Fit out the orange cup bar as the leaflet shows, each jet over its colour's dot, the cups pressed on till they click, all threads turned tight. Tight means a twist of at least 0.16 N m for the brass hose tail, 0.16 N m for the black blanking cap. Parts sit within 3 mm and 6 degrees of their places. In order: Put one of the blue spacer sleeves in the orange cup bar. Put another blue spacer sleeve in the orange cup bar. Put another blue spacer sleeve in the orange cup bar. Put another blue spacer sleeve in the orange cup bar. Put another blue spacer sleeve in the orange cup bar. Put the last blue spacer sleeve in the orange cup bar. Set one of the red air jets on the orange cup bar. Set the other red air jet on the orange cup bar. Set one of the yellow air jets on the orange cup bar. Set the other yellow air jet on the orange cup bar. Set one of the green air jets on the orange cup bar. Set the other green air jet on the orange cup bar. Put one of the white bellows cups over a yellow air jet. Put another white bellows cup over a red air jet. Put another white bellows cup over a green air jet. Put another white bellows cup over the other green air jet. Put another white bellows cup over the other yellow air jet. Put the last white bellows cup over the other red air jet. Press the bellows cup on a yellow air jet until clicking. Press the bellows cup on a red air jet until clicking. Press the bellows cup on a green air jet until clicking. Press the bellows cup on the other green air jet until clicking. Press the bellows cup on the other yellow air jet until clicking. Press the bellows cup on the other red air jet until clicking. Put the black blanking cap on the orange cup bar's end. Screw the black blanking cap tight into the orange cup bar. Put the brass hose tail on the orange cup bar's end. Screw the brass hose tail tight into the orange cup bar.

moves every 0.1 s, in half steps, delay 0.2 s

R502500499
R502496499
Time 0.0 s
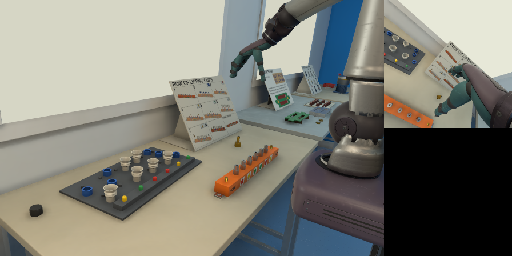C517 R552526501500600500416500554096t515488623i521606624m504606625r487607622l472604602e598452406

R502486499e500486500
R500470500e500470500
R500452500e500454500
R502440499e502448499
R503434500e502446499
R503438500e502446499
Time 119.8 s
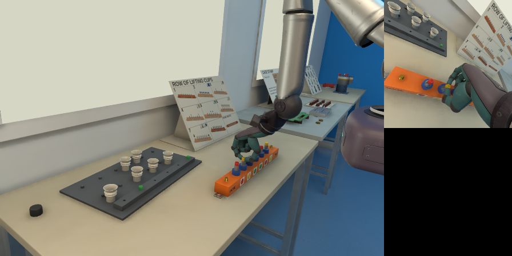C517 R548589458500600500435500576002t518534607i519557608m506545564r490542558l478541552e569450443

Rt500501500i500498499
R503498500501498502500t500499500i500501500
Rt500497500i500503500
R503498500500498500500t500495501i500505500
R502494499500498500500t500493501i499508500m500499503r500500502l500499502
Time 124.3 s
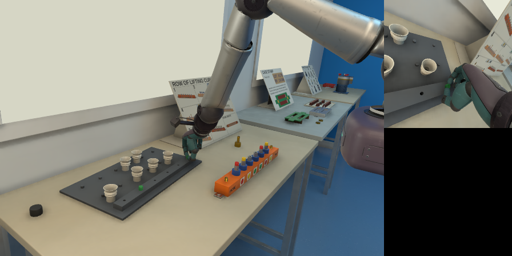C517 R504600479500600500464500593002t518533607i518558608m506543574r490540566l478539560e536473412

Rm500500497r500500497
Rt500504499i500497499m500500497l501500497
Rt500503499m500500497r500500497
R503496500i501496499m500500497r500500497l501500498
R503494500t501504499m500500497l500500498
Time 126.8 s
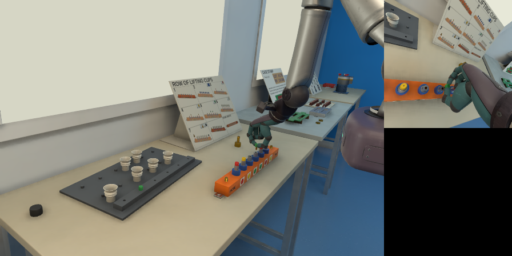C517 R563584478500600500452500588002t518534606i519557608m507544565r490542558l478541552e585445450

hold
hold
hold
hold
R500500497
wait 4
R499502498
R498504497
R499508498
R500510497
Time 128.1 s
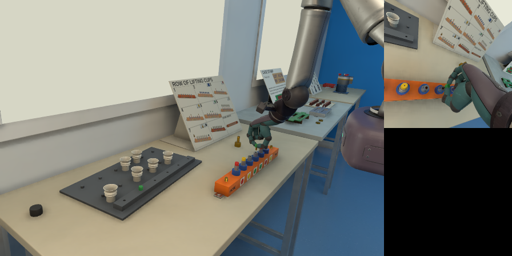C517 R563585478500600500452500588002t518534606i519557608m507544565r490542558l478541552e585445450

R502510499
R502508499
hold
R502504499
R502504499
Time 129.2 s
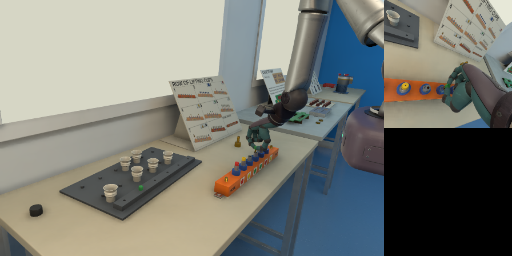C517 R563587478500600500452500588002t518534606i519557607m507544565r490542558l478541552e584448451

hold
R502492499
R502486499
R502484499
hold
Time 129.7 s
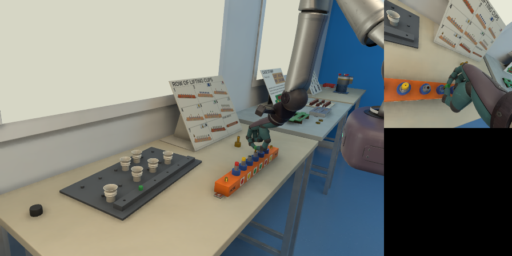C517 R563586478500600500452500588002t518534606i519557608m507544565r490542558l478541552e584447451

hold
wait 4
R502500499
R503504500
R506506501
R506508501
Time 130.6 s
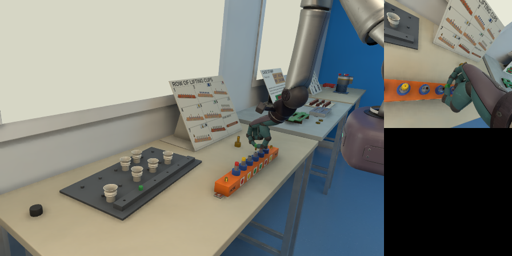C517 R563585478500600500452500588002t518534606i519557608m507544565r490542558l478541552e585446450

R503508500
R502508499
hold
R502504499
R502504499
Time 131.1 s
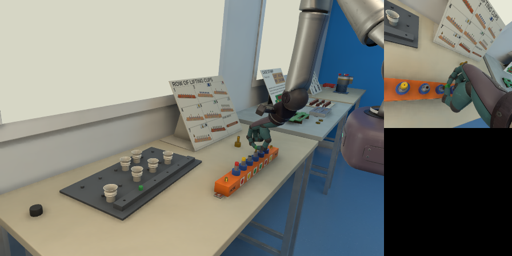C517 R563586478500600500452500588002t518534606i519557608m507544565r490542558l478541552e584447451

R502504499
R502506499
R502508499
R502512499
R502512499
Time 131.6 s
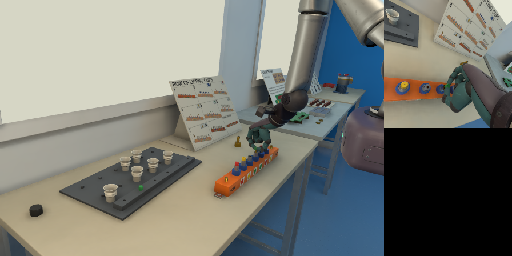C517 R563588478500600500452500588002t518534606i519557608m507544565r490542558l478541552e584448452

hold
hold
hold
hold
R502500499500498500500t500502499i500498499
Rt500499500i500501500
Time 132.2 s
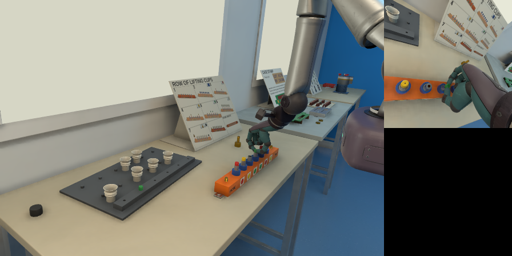C517 R563589478500600500452500588002t518534606i519557608m507544565r490542558l478541552e583450453

Rt500497500i500503500
R502496499500498500500t500495502i500505500
R499492498t500493501i499508500m500500503r500500502l500500502
R498476497t500497500i499506500m500500506r500498503
R491462491500498500500i499503500m500499507r500499506l501498503
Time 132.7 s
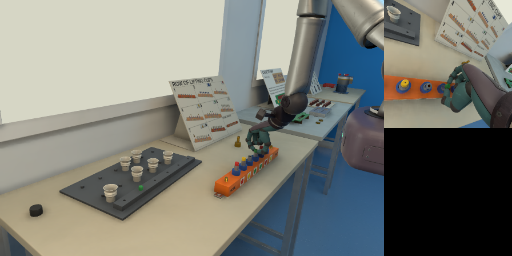C517 R563589478500600500451500587008t518530607i519561608m507544565r490542558l478541553e583450454

R465452476m500500506l500499503
R435452456500496500500r500500504l500500503
R405468438l500500503
R388488428500496500500r500500502
R382504423500496500500l501499502
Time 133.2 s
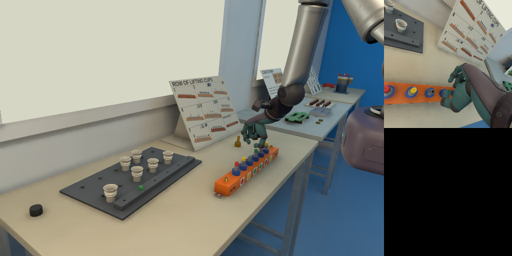C517 R556582474500600500450500586012t518528607i517566608m507544573r490540564l478540557e582444446

R382512423m500500501
R382514423501496502500
R382514423501496502500
R380514424500496500500
R379512422498496501500e433526408
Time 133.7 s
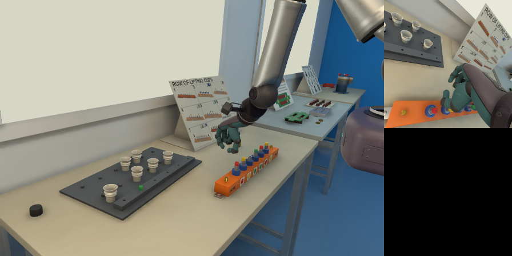C517 R531583458500600500448500585012t518528607i517566608m507544574r490540566l479539559e563444429

R379512422498496501500e441530405
R381512421e444534402
R382514423500496500500
R382514423500496500500
R380514424501496502500
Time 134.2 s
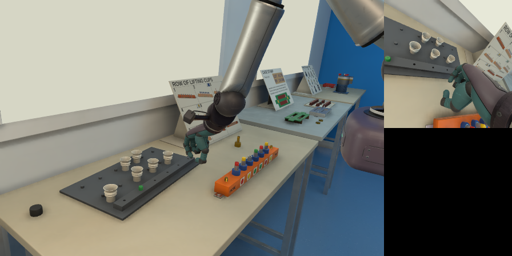C517 R506586442500600500445500584012t518528607i517566608m507544574r490540566l479539559e549450409

R381514426501496502500
R388514428
R400516434498496501500
R425518451
R453520470
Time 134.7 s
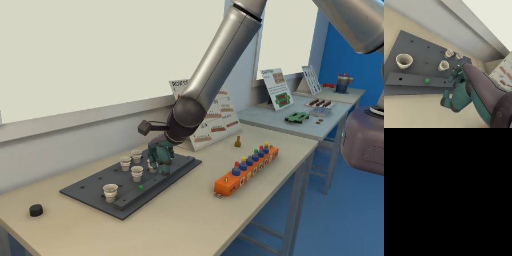C517 R481589426500600500443499582012t518528607i517566608m507544574r490540566l479539559e541459395

R478514486500500500500
hold
R499500498
hold
hold
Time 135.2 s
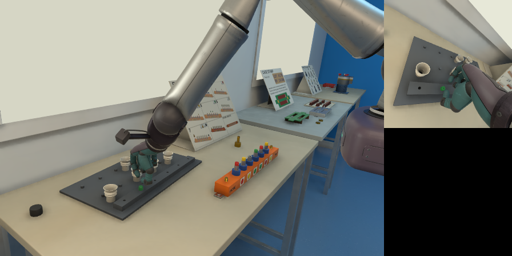C517 R472592421500600500442500581012t518528607i517566608m507544574r490540566l479539559e537465396

hold
hold
hold
hold
R505498504
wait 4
R503510500
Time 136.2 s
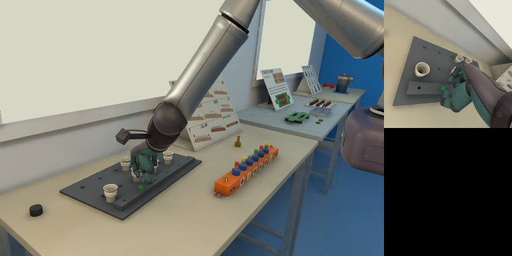C517 R472593421500600500442500582012t518528607i517566608m507544574r490540566l479539559e537466396

R503522500
R503536500
R503538500
R504530502
Rt500505499i501495500
R503506500
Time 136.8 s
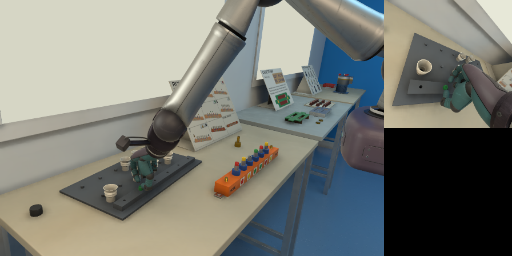C517 R472597421500600500442500581012t518528607i517566608m507544574r490540566l479539559e535469395

Ri501495500
R504500499500498500500i500495500
R503498500t500501500i500495500
Rt499502500i500495500
Rt500499500i500499500
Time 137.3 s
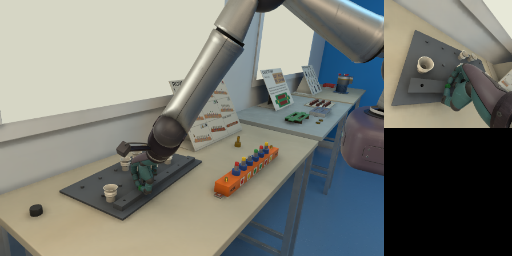C517 R472600421500600500442500581004t518533606i519560608m507544574r490540566l479539559e535471395

Rt500502499i500498498m500500498r500500498l500500499
Rt501503498m500500497r500500497l500500497
Rt501505498i501496498m500500497
Rt500503499m500500497r500500497l501500497
R503496500m500500497r500500497
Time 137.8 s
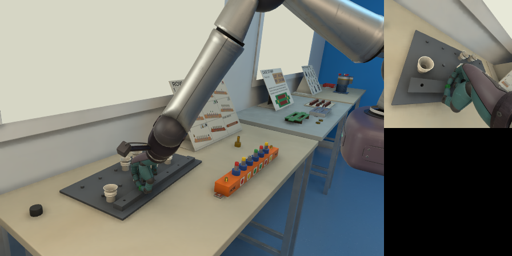C517 R472600421500600500441500581002t518533606i518557608m507544573r490540564l479539558e535471395

R503494500m500500497l500501498
R503482500m500500497r500500497l500500498
R506466501
R523452511m500500497r499501498l500501498
R554446530
